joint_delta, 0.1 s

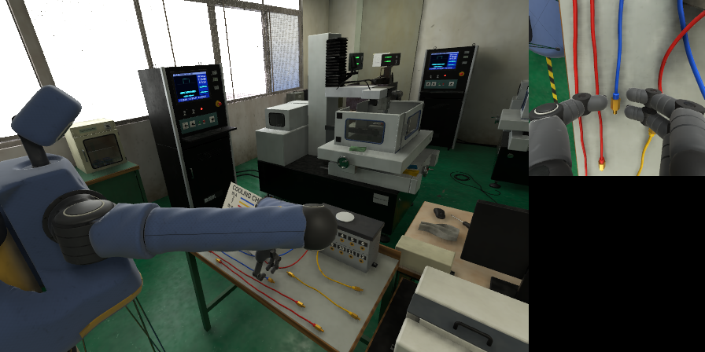R joints 86 50 -111 114 -69 -11 151, 636 -289 884, 0 0 -100, 100 2 0, 25, tips 0 -25 158, 15 23 160, -15 23 161. Torso joints 834. Base. Camera -15 -938 1787, 67 63 -40, 66 -74 -7

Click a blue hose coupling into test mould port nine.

R484496493488516487490500t500500500i500500500m500500500 T503 B500500500
